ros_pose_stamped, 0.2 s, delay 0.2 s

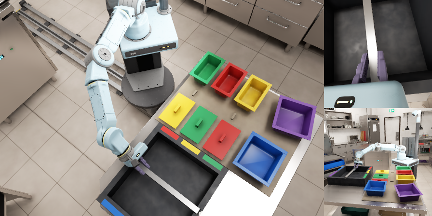R 860 -96 96, 63 46 -63, 66 -75 11, 21. Camera 1095 -10 1081, -45 4 -89, 20 98 -6
pose: {position: {x: 0.8598, y: -0.0963, z: 0.0965}, orientation: {x: -0.836, y: -0.341, z: -0.417, w: 0.105}}
gripper: {position: 0.0210}

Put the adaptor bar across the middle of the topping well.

pose: {position: {x: 0.8619, y: -0.0962, z: 0.0883}, orientation: {x: -0.847, y: -0.318, z: -0.399, w: 0.148}}
gripper: {position: 0.0002}
